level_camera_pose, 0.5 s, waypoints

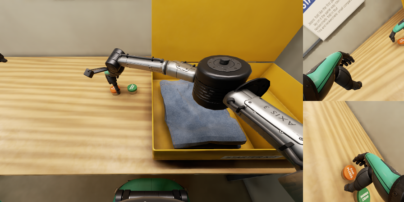R -200 406 441, 0 100 -1, -58 1 82, 82, tips 14 -1 125, 21 95 126, 4 95 125, -13 96 122, -27 94 107. L -538 214 321, 4 97 25, -17 26 -95, 70, tips 15 -5 124, 21 -89 125, 4 -90 125, -12 -90 122, -28 -92 108. Base. Head 0 42. Camera 1274, 0 77 64, 100 0 0
R450602360500600499442501582082t500500500i500500500m500500500r500500500l500500500 L365553330504597525483526405070t500500500i500500500m500500500r500500500l500500500 B500500500 E500500

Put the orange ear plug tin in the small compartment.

R450608360500600499442501582079t501501500i500499500r500499500l500502499 Lm500499500
